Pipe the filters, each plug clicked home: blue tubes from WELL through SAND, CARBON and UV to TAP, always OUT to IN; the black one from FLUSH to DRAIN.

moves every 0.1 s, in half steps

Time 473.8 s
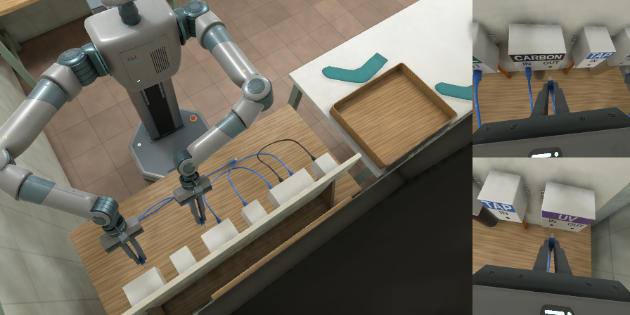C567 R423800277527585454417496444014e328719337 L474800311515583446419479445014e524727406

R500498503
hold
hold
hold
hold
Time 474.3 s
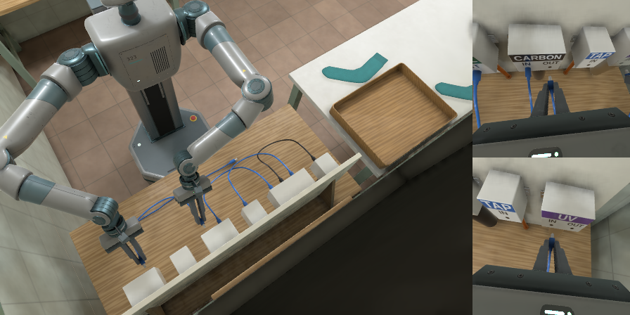C567 R423800276527585454417496444014e328719337 L474800311515583446419479446014e524727406

R503496506e511492497 L501496504
Re511494497 L504496504
R504496504
hold
L500498503
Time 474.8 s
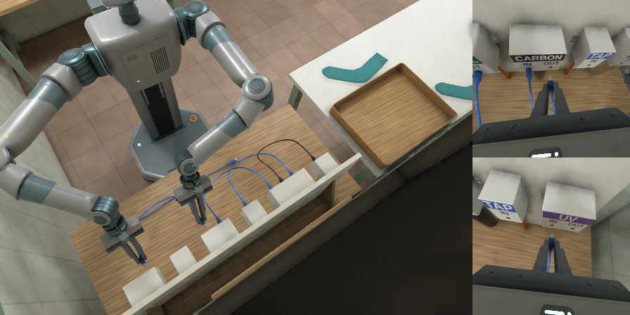C567 R423800277527585454417496444014e328718337 L474800311515583446419479446014e524727407

R500496503
hold
R506498500 L503498497
R516500493 L506498486
R523500486 L509498477
R524500482 L511498475
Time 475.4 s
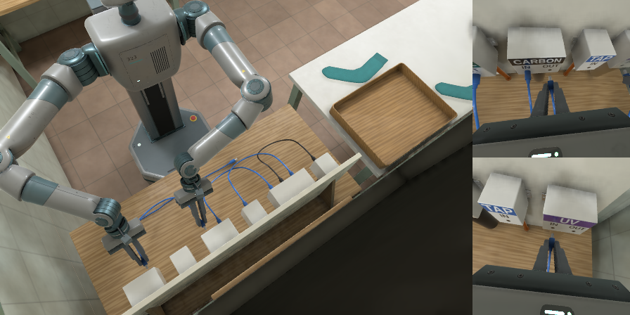C567 R425800275527585455417496444014e330718336 L475800309515583446419479446014e523727406

R520498480 L514496477
R517496483 L514496480
R514494483 L514496483
R514496483 L516496482
R516496479 L517498480
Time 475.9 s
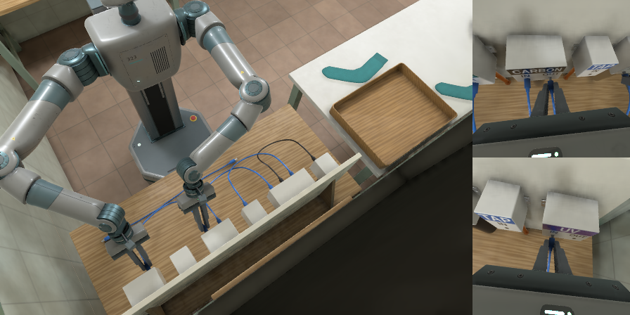C567 R428800271527585455417497444014e335719335 L478800304515583446419479446014e522728405

R521496473 L520498475
R524496467 L525498466
R527496462 L527498462
R527498462 L528498460
hold
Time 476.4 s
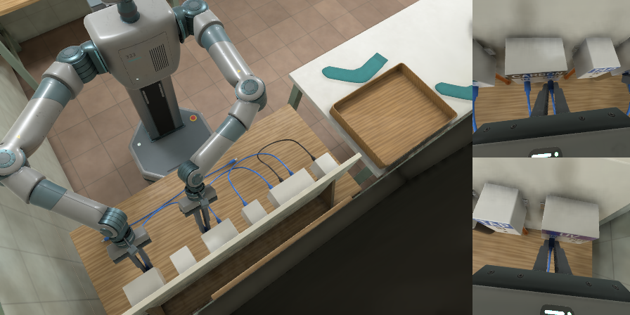C567 R429800269525587457417496444014e340719334 L478800303513585449419480445014e519729404

R524498467
hold
hold
hold
hold
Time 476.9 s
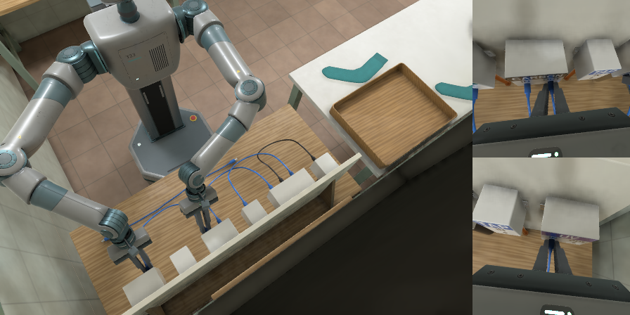C567 R430800269525587458417496444014e341719333 L479800302513585449419480445014e519730404

R514498483 L514498483
R507498493 L507498493
R501498501492498494500 L501498501
R497498508 L499498507
R499498510 L499498510
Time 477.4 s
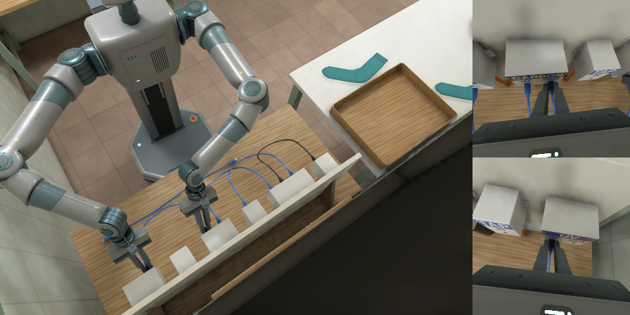C567 R430800269526585455417496444014e338719334 L479800302514583447419479446014e521729404

hold
hold
hold
hold
L500496506500500500500 B500500500
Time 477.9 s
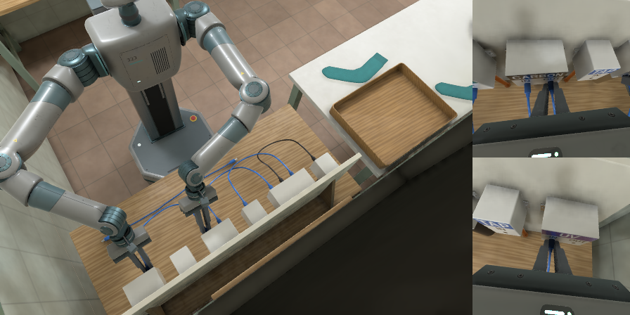C567 R430800269527585454417496444014e336719334 L479800302515583445419479446014e522728405

hold
hold
hold
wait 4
R500498508501500499518 L500496506500500500518
hold
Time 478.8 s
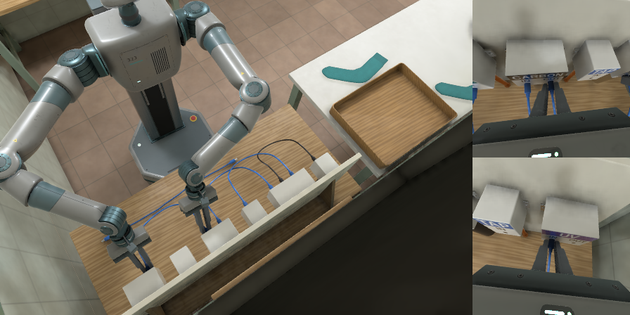C567 R430800269527585454417496444030e336719334 L479800302515583446419479446030e522728405

hold
hold
R499496504 L500498503
R494490508 L499492510
R490478516 L496480521501498499500
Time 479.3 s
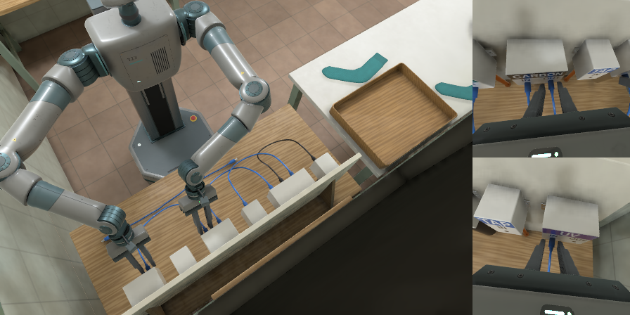C567 R429800270528585455417497444032e335719334 L479799303515583446419479446032e522728405

R482464527499506501500 L494464537501494499500
R475456534499512501500 L497456551503488500500
R466456537500522500500 L506460565503478500500
R459468538500530500500 L514470574504470499500
R455482537500538500500 L520484579506462497500
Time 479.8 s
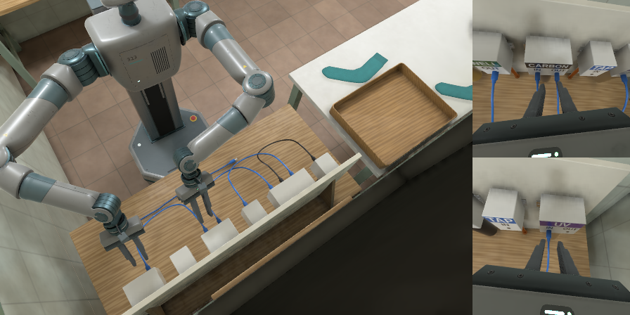C567 R423792276522584451411497455032e330716336 L479792314522584450426480435032e524722407

R452494537499542499500 L523496582507458499500
R450504535499546499500 L524504586507454499500
R448508535499546499500 L525508588507454499500
R448514535500546500500e504498499 L525514588507454499500
R448518535500546500500 L527518586507454499500
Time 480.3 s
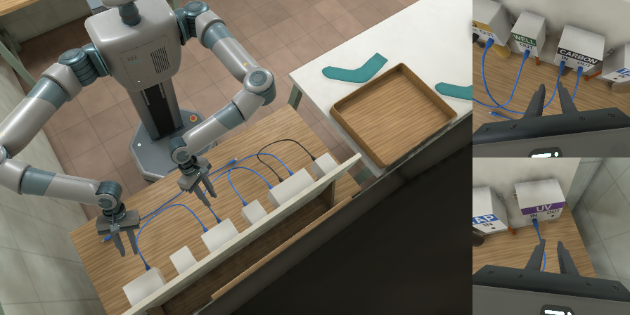C567 R412794283506584446401498485032e328716337 L484794331536585463450484415032e525720408

R449524537500548500500 L527526586508454497500
R449532537500548500500 L527532586508452497500
R449540537500548500500 L524538586508452497500
R448546535500546500500 L524540586507454499500
R449552534499546499500 L524542586507454499500
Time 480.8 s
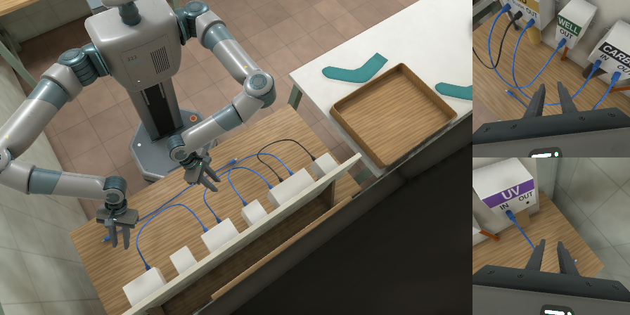C567 R402802289488584447402498519032e329718336 L489801348547586481480489403032e525723408

R450558535499546499500 L527542586507454499500e504512501
R449562537499546499500 L527540586507454499500e500502500
R449566537500546500500 L524540586507454499500e501498501
R448566535500546500500 L524540586507454499500e503494503
R448566535500546500500 L525542588507454499500e507504504
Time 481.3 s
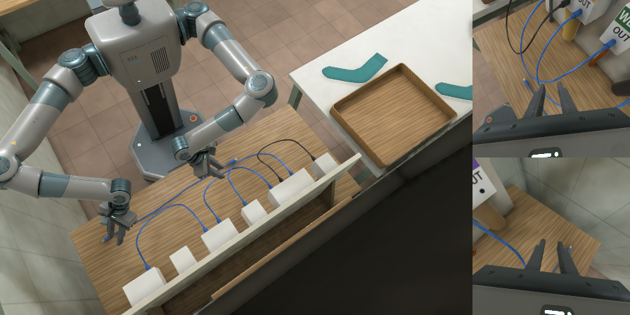C567 R391815296473584453413499549032e331725335 L494810365551586501513494401032e527724408

R449566537499546499500 L527546586507454499500e511518506
R449566537499546499500 L524552586507454499500e517534508
R450564535499546499500e507536496 L524564583507454499500
R453562532500544500500 L524576581507456499500
R458554528500538500500 L521584572507460499500
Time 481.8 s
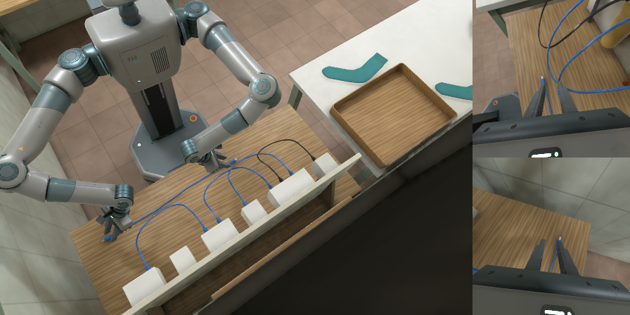C567 R381829302460584464433500574032e332733334 L499823382548585521543498410032e531730411

R465546527500532500500 L518584561506468500500
R472532520500524500500 L513570547503476500500
R482520516499516499500 L507550533503484500500
R490510510 L506528520
R497504506500504500500 L504512510
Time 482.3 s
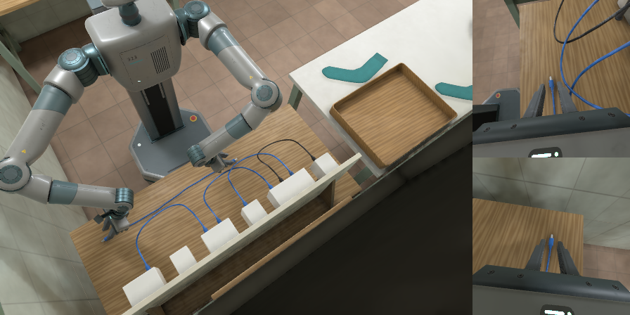C567 R376835305455584470444500583032e332737334 L501835389545584530556500417032e533740413

hold
hold
hold
R499498501 L500500503
R494510500 L503510506
R490524496 L508524508
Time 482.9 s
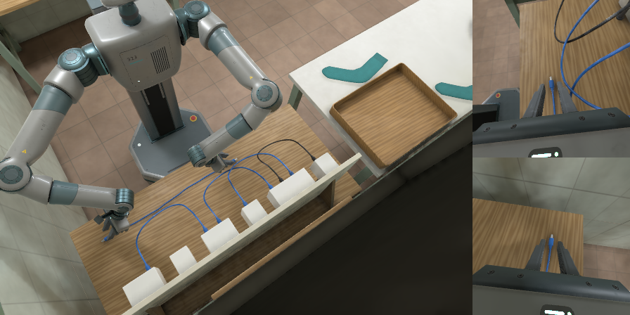C567 R376836305455584470445500583032e332738334 L501836389545584530556500417032e534741413

R486540494 L516540513
R484550493500498500500 L518550516
R487548496 L514550514
R492540497 L508542508
R497530500 L504530504
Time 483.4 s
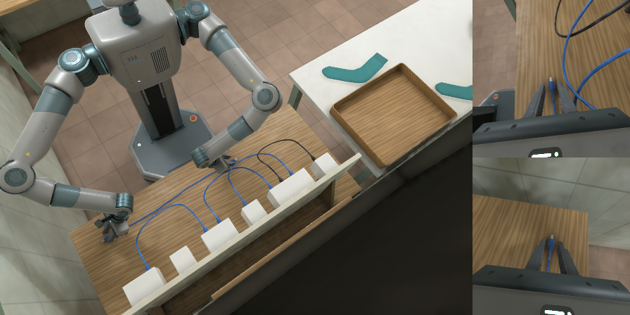C567 R373845304455584470444500583032e332742334 L504845391545584531556500417032e535747414

R499520501 L501522501
R500512503
R500504503 L500506503
hold
hold
